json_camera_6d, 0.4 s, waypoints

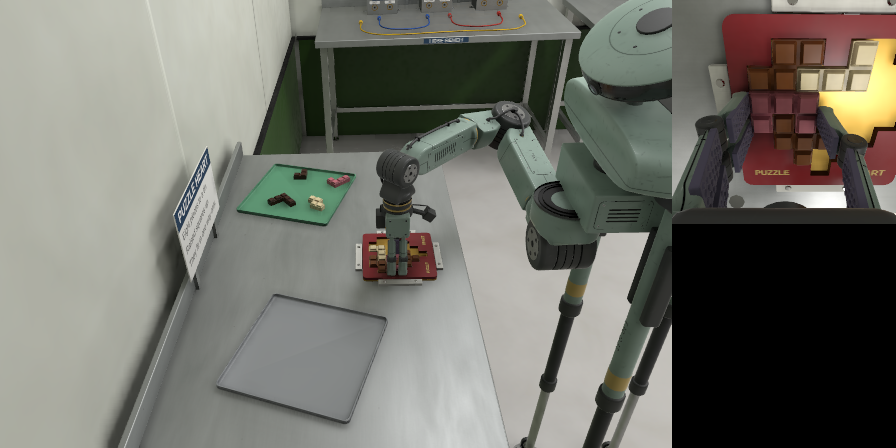R 142 82 1313, 5 81 58, 4 -58 81, 58. Base. Camera 1712, -5 -81 -58
{"arm": {"position": [0.142, 0.082, 1.313], "rotation": [-0.998, 0.019, 0.057, 0.035, -0.581, 0.813], "gripper": 0.058}, "base": [0.000, 0.000, 0.000]}

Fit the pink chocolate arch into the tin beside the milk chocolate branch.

{"arm": {"position": [0.142, 0.082, 1.313], "rotation": [-0.998, 0.020, 0.056, 0.034, -0.581, 0.813], "gripper": 0.063}, "base": [0.000, 0.000, 0.000]}
